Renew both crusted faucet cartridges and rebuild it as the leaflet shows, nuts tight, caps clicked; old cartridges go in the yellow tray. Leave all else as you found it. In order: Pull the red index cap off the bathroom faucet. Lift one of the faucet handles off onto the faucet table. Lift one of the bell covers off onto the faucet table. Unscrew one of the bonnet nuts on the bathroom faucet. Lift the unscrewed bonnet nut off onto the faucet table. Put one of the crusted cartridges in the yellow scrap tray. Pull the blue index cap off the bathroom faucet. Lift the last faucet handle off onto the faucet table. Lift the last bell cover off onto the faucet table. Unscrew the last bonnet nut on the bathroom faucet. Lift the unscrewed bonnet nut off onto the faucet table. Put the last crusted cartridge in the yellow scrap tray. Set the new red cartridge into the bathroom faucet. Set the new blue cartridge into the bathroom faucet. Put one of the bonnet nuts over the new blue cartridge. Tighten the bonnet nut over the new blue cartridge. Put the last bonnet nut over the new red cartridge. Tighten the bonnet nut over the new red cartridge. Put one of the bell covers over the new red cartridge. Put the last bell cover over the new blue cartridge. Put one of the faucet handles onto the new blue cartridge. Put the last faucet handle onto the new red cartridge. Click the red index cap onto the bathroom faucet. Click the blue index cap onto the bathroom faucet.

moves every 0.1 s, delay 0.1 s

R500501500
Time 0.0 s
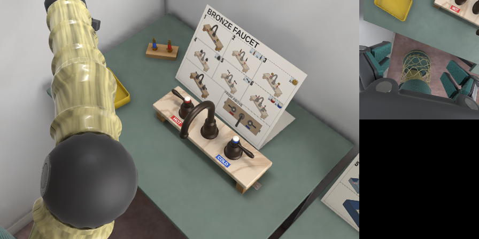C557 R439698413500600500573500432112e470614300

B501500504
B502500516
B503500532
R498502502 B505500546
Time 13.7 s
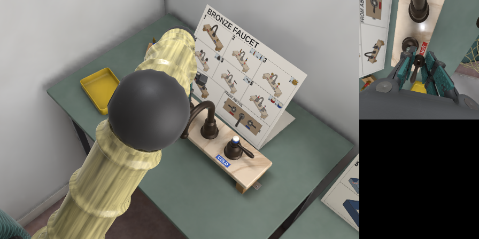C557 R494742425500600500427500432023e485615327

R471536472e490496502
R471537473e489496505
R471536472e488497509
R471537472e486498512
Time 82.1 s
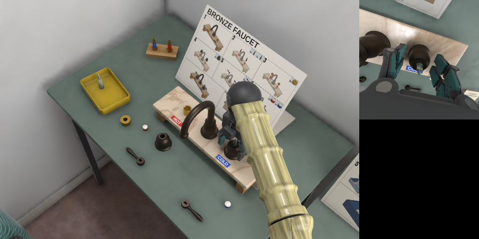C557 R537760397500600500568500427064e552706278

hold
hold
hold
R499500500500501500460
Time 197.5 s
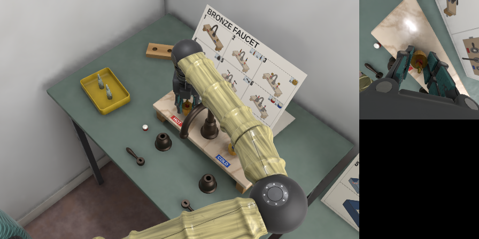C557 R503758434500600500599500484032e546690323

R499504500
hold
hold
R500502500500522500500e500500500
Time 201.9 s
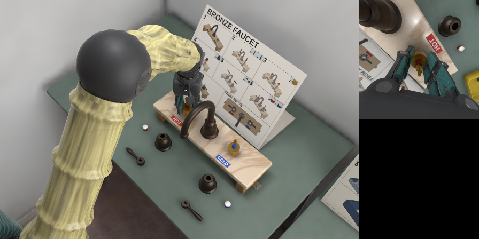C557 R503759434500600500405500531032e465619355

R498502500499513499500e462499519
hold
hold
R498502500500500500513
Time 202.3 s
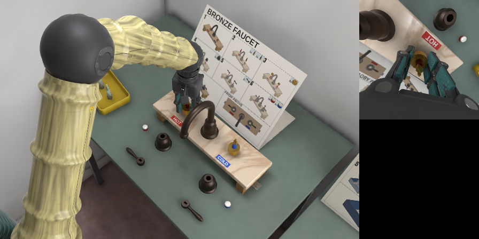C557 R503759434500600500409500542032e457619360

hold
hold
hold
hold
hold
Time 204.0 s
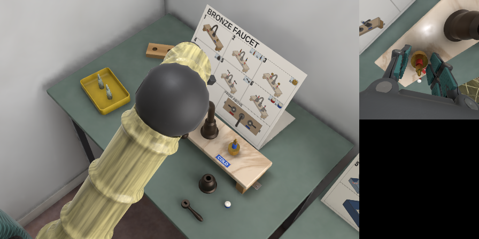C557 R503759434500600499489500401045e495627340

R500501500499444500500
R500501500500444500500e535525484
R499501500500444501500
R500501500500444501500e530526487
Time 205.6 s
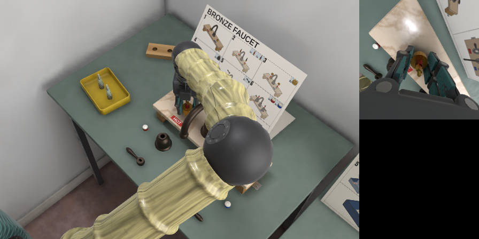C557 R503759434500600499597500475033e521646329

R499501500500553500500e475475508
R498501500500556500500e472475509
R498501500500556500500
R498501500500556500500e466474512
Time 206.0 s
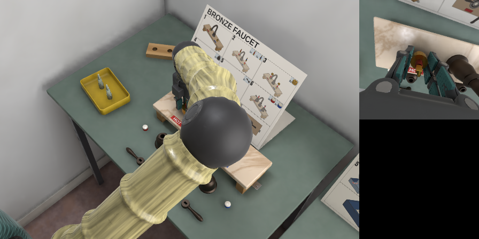C557 R503759434500600499547499412033e508636334

R498501500501557500500
R498501500501557500500e462476515
R498501500500556500500
R498501500500556500500e458481518
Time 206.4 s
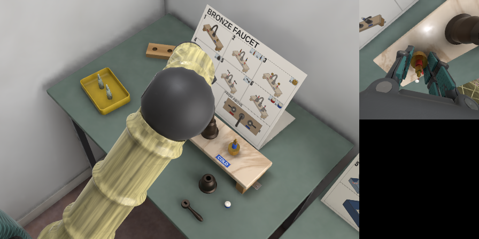C557 R503759434500600500474500403033e497628339

R498501500500556499500e457483519
R498501500500556499500
R498501500500556500500e454488522
R498501501500556500500e455491522
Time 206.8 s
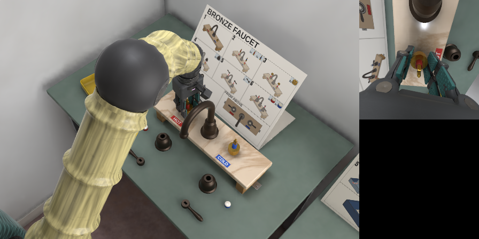C557 R503759434500600500410500456033e479621348

R498502501500556499500e455494522
R498502501499556499500
R498501501500539500500
R498501501500516500500
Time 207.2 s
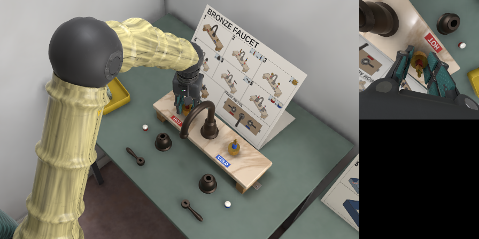C557 R503759434500600500408500539033e458619360

hold
hold
R498501501500499500512
hold
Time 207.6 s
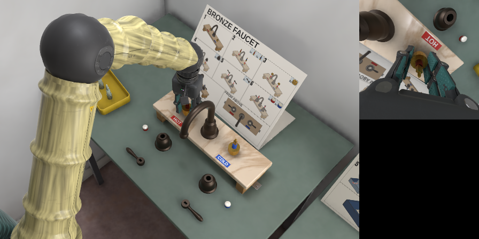C557 R503759434500600500409500542033e457619360

R499501500
R500501500500500500500
R500501500500493500500
R500501500500472500500
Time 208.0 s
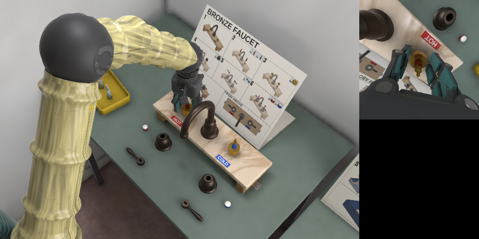C557 R503759434500600500409500541045e456619360

R500501499500452500500e535500479
R500501499500444500500e543502475
R500501500500444500500
R499501500500444500500e544508477
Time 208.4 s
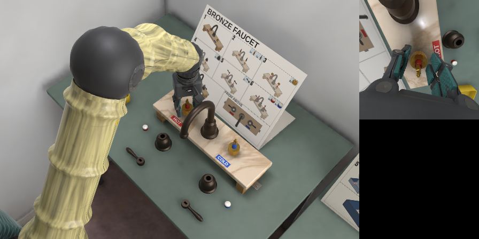C557 R503759434500600500404500472045e469619353

R499501500500444500500
R501500500500445500500e544513477
R500500500500445500500
R500501500500444500500e542519479
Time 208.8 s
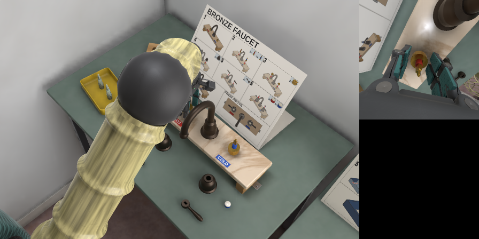C557 R503759434500600500458500409045e488624344

R499501500499444500500
R500501500499444500500e538523482
R499501500500444500500
R500501500500444500500e534526484
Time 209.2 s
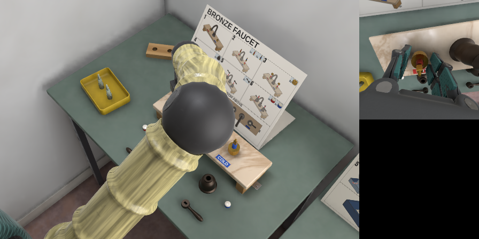C557 R503759434500600499541499409045e505633336

R500501500500444500500
R500502500500444500500e529526488
R499501500500452500500
R499501500500473500500
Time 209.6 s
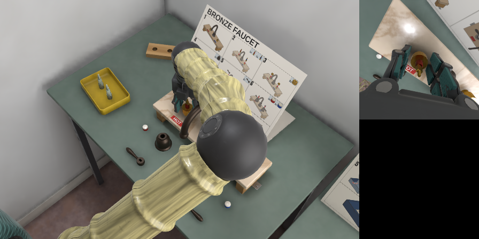C557 R503759434500600500595500470045e519645330

hold
R499500500500499500500
hold
hold
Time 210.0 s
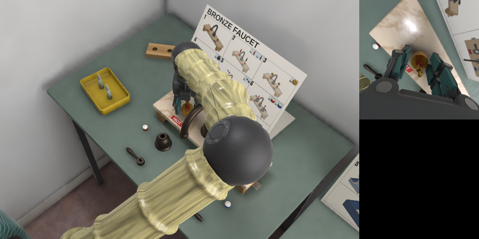C557 R503759434500600500599500485045e522647329

R499501500499500500460
R499501500500500500460
R499501500500500500460
hold
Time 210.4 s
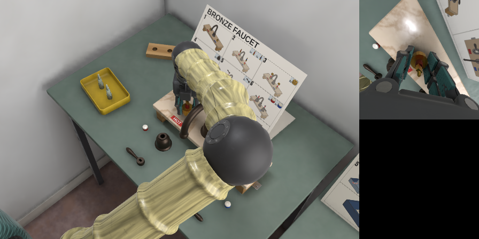C557 R503759434500600500599500485033e522647329

R499501500500508500500e499498499
R499501500500529500500
R499501499500547500500e479479506
R499501500500555500500
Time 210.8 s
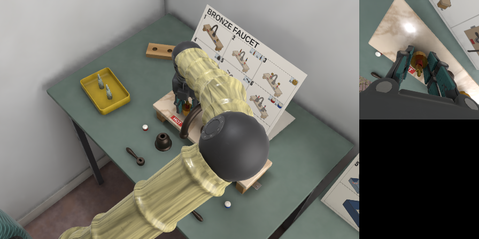C557 R503759434500600500590500457033e519645330

R499501500500556500500e470474510
R499501500500556500500
R499502499500556500500e466475513
R499502499500557500500
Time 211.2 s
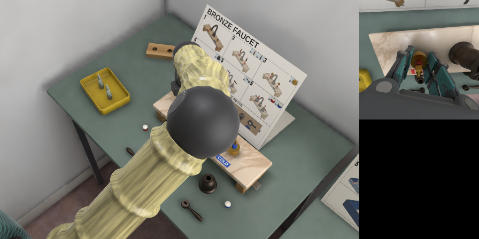C557 R503759434500600499517499401033e503632337

R498502500500557500500e461477516
R498502500500556499500
R498502500500556499500e457482518
R498502500500556499500
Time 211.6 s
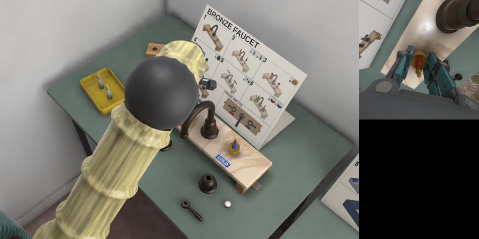C557 R503759434499600500445499416033e490625343

R499502500500556499500e455486521
R499502500500556499500
R499502500500556499500
R499502500499556500500e454496523
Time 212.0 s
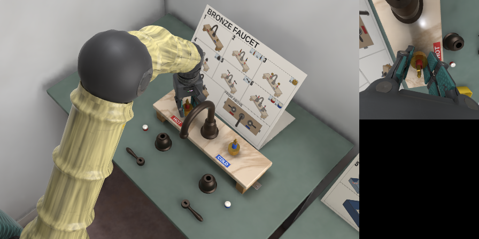C557 R503759434500600500400500497032e467619354

R499502501499549500500
R499502501499527499500
R499502501499508500500
hold
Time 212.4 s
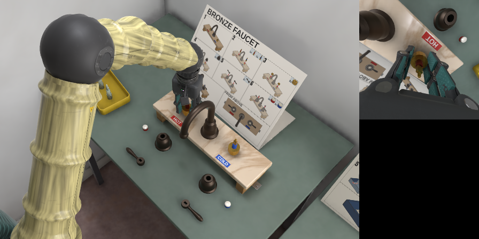C557 R503759434500600500409500542032e457619360

hold
R499502500500499500512
hold
hold
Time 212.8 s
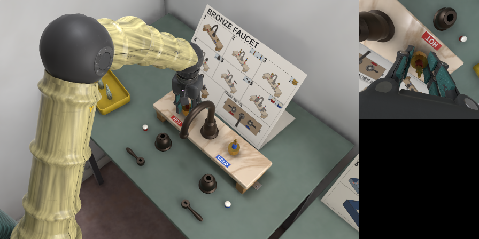C557 R503759434500600500409500542037e456619360

R500501501
R500500500499493500500
R500501500499472500500
R500501500500452500500e537499478
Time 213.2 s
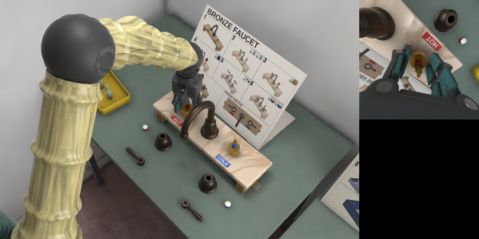C557 R503759434500600499406500533045e457619360

R500501499500445500500
R500501499500444500500e544504475
R499501501500444500500
R500500500500444500500e545511476
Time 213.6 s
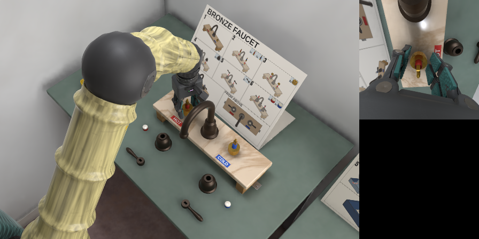C557 R503760434500600499412500452045e474620351

R500500500500444500500
R500501500500444501500e543516478
R499501500500444501500e543520479
R500501500500444500500e540521480
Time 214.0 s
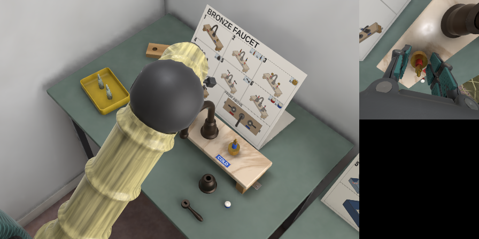C557 R503759434500600500479500402045e493626342

R500501500500445500500e537523482
R499501500500445500500e536524484
R499501500500444500500
R500501500500444500500e530525487
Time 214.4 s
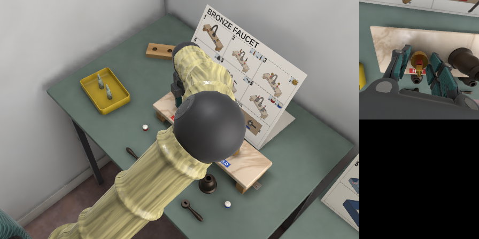C557 R503759434500600500559500419045e509636334

R499501500500444500500e529527488
R499501500500451500500
R500501500500472500500
R499501500
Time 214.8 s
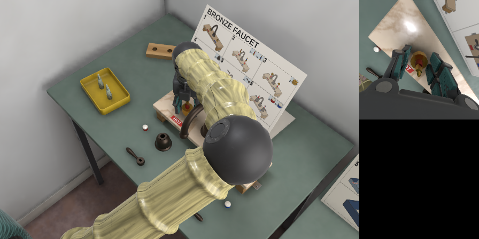C557 R503760434500600500599500484045e522648329

hold
hold
R500501500500500500460
R500501500500500500460
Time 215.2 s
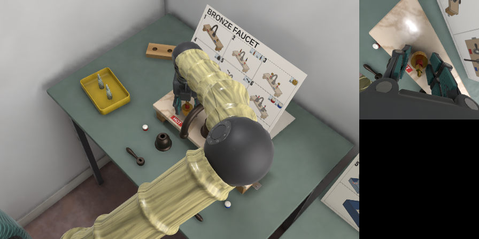C557 R503760434500600500599500485041e522648329

R499501500500500499460
R499501500500500499490e501501499
R499501500500507500490
R499501500500529500490
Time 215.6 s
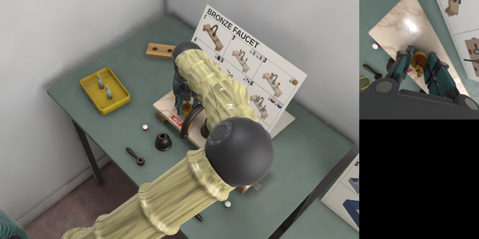C557 R503760434500600500598500481033e522648329

R499501500500548500500e477477507
R499501500500555500500
R499501500500556500500e470474510
R499501500500557500500
